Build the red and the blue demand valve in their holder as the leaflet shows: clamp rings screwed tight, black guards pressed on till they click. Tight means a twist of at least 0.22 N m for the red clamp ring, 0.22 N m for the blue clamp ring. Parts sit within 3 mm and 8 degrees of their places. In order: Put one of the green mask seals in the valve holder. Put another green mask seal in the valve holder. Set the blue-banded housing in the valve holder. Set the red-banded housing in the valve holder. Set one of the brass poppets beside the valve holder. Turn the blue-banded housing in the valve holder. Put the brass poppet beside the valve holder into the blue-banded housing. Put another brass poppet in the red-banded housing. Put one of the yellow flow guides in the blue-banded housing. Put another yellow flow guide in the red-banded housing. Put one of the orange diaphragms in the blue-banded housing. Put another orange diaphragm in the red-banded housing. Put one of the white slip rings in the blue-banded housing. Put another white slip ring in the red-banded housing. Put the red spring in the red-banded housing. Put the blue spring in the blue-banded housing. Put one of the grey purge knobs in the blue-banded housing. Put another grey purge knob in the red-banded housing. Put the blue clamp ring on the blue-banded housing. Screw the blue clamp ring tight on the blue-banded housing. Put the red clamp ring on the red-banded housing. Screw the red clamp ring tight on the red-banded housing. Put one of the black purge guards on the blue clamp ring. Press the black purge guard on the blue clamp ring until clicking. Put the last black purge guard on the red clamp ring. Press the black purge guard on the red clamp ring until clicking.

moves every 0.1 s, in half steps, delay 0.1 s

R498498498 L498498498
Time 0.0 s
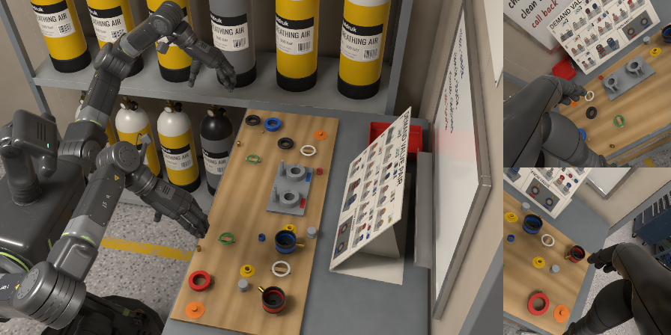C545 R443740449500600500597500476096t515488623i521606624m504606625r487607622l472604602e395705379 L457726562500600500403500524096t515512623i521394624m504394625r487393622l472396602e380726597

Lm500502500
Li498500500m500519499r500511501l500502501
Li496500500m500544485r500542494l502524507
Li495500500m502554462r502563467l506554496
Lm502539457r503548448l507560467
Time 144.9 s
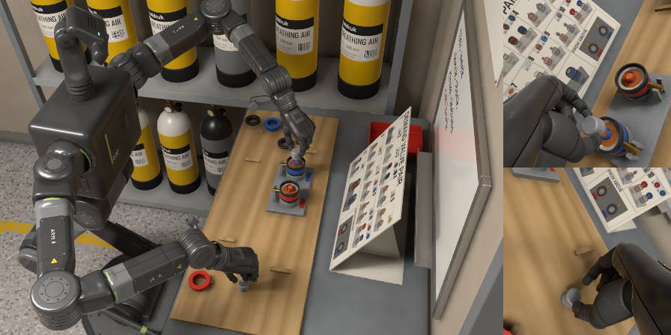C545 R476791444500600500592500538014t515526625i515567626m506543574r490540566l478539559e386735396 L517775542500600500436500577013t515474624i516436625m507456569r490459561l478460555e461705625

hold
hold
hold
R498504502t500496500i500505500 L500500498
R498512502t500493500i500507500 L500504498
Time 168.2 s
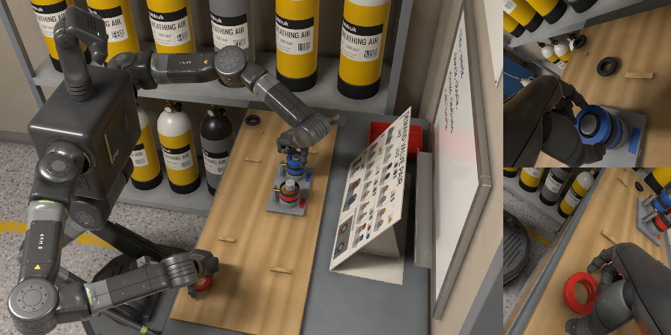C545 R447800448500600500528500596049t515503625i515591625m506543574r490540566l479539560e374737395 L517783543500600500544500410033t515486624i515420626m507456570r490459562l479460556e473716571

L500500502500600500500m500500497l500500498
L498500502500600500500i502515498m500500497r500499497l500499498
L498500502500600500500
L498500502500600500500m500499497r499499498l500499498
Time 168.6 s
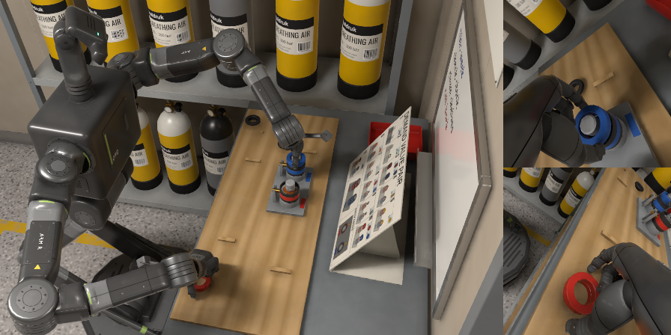C545 R447800448500600500528500596049t515503625i515591625m506543574r490540566l479539560e374737395 L517783543500600500478500402033t515486624i514421625m507456566r491459559l479460553e473708581

L500500502500600500500
L498500502500598500500
L498500502498598500500r500499499
L498500502498598500500
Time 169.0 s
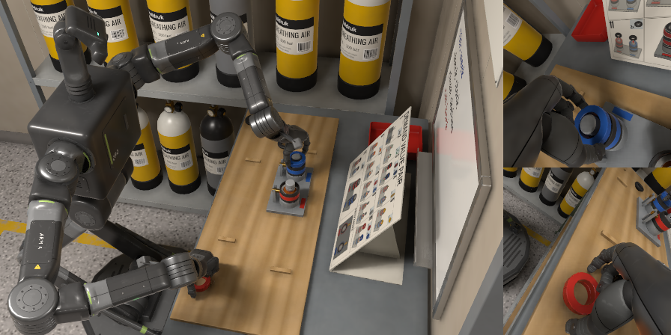C545 R447800449500600500528500596049t515503625i515591625m506543574r490540566l479539560e374737395 L517783543500600501420500440033t515486624i515421625m507455563r490458557l478459552e471704596

L498500502500600500500
L498500502500600500500
L498502504500600500500
L498502504498600502500
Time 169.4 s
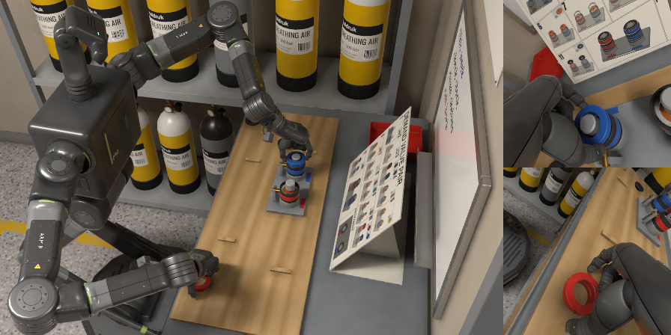C545 R447800449500600500528500596049t515503625i515591625m506543574r490540566l479539560e374737395 L517783543500600501400500505033t515486624i515421625m507455563r490458556l478459551e467705613

L498502504498598502500
L498500502494590504500
L498500498490582510500
L498500498492582512500
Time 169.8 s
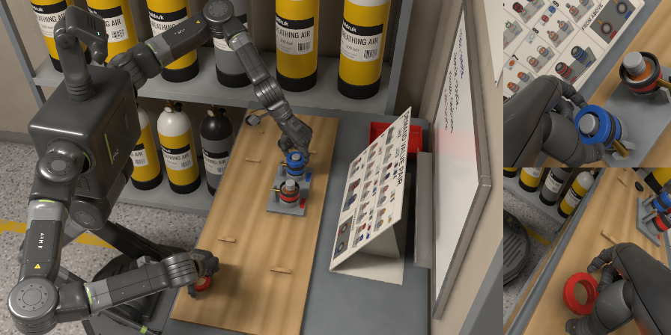C545 R447800449500600500528500596049t515503625i515591625m506543574r490540566l479539560e374737395 L516783543499600500425499566033t514485624i514420625m507455563r490458556l478459551e462709624

L498502502498598504500
L500504504502618492500
L500504502500622490500
L498502502498612496500
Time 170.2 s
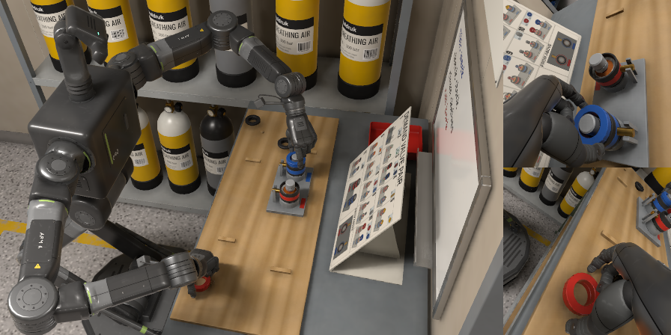C545 R447800449500600500528500596049t515503625i515591625m506543574r490540566l479539560e374737395 L517783543498600501481499598033t515486624i515420625m507455563r490458556l478459551e465721623

L498502502498596502500
L498502502500574504500
L498500502500552502500
L498500502500526502500
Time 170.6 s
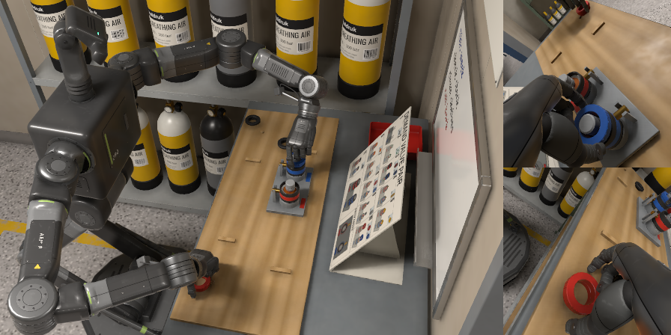C545 R447800448500600500528500596049t515503625i515591625m506543574r490540566l479539560e374737395 L517783543501600500546500589033t515486624i515420625m507455563r490458556l478459551e471728610

L498502502502510502500
hold
hold
L498500502500498502500t499491499i501510499
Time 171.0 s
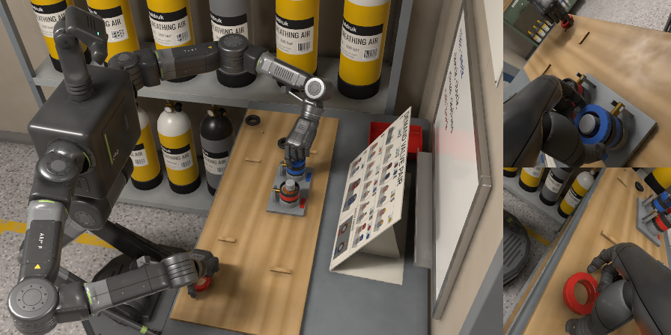C545 R447800449500600500528500596049t515503625i515591625m506543574r490540566l479539560e374737395 L517783543501600500557500582033t515486624i515420625m507455563r490458556l478459551e472729606

L498500502500494502500t500498500i500502500
L498500502500486502500t500501500i500499500
L498500502500472502500t500501500i500499500
L498498502500438502500t500502500i500498500
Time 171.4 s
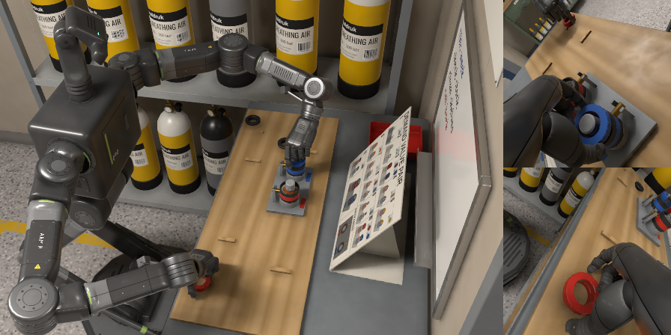C545 R447800449500600500528500596049t515503625i515591625m506543574r490540566l479539560e374737395 L517783543501600500554500584035t515487624i515419625m507455563r490458556l478459551e472729607

L498496502500406500500t500503500i500498500e466480587
L496494502500396500500t500506500i500495500m500501503r500501502l500501502
L496496502498404500500m500501507r500503503l500501504e466454563
L498496500498412500500i500497500m500502507r500501506l500501503
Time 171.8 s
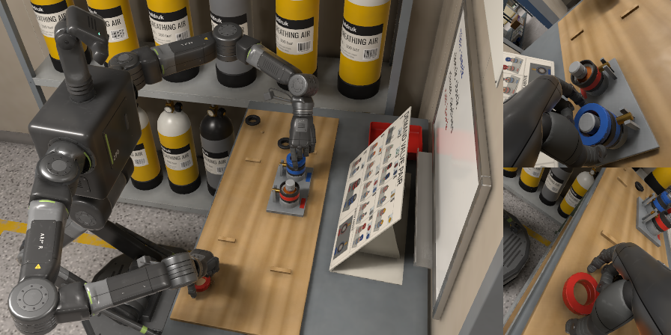C545 R447800449500600500528500596049t515503625i515591625m506543574r490540566l479539560e374737394 L517783543500600501503499600040t515490624i515416625m507455563r490458557l478459552e466726621

L498496500498420500500m500500506r500500504l501502503
L498498500498426500500m499500505r500500503l501502503
L498498500500430500500r500500502l501501503
Re500498500 L498496500500430500500m500500502r500500502e500474494
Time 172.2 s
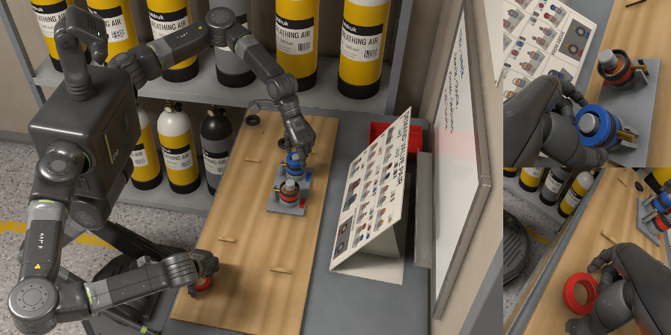C545 R447800449500600500528500596049t515503625i515591625m506543574r490540566l479539560e374737395 L517783543500600500448499586044t515493624i515413625m506457572r490460562l479461557e463716627

L498496500500428500500r500500502
L498498500500424500500r500500502l500500501
L500496500500416498500
L502496500500402498500
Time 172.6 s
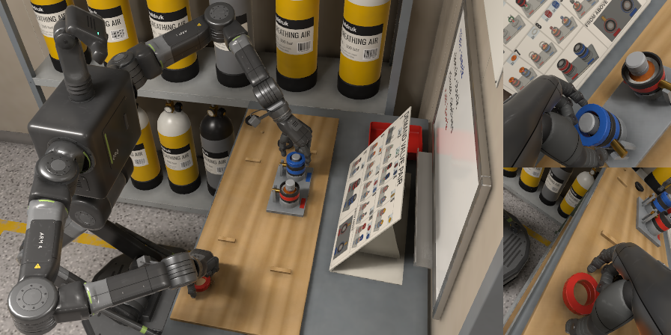C545 R447800449500600500528500596049t515503625i515591625m506543574r490540566l479539560e374737395 L516783543499600501414499551044t515494624i515413625m506457574r490460565l479462559e463712624

L502496500500390498500l500499501e532490427
L500498500500384500500
L500496500500380500500e533494399
L498498502502378500500
